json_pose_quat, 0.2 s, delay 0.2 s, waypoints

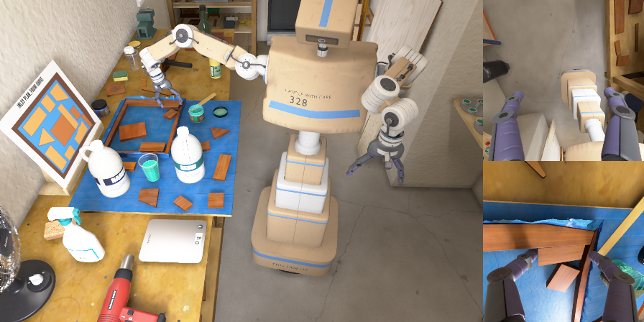R -62 -703 44, -3 23 -97, -15 96 24, 83, tips 0 -50 146, 0 50 147. L 469 199 284, 0 0 -100, 0 -100 0, 126, tips 0 75 146, 0 -74 147. Base. Camera 1206 -31 1056, -67 -17 -72, -22 98 -3
{"right": {"position": [-0.062, -0.703, 0.044], "rotation": [0.007, 0.078, -0.990, -0.118], "gripper": 0.083, "thumb": [0.000, -0.050, 0.146], "index": [0.000, 0.050, 0.147]}, "left": {"position": [0.469, 0.199, 0.284], "rotation": [0.001, -1.000, 0.000, 0.001], "gripper": 0.126, "thumb": [0.000, 0.075, 0.146], "index": [0.000, -0.074, 0.147]}, "base": [0.000, 0.000, 0.000]}

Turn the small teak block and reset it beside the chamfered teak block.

{"right": {"position": [-0.062, -0.697, 0.060], "rotation": [0.009, 0.077, -0.990, -0.118], "gripper": 0.084}, "left": {"position": [0.470, 0.199, 0.285]}}
